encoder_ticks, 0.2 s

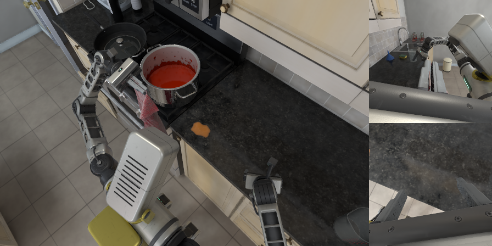R joints 144 66 -119 120 -80 68 19, 446 -234 1101, 54 21 -81, 52 -84 13, 99. L joints 94 73 -40 98 -17 72 135, 310 219 1356, 3 -100 -5, -97 -2 -23, 2. Torso joints 358. Camera 68 -254 1996, 33 38 -86, 70 -71 -5
3684,2795,698,3409,1141,2818,2262,99,3120,2875,1592,3168,1853,2869,3589,2,358

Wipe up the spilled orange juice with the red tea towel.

3672,2757,698,3422,1129,2813,2332,99,3175,2795,1562,3190,1809,2815,3695,0,358
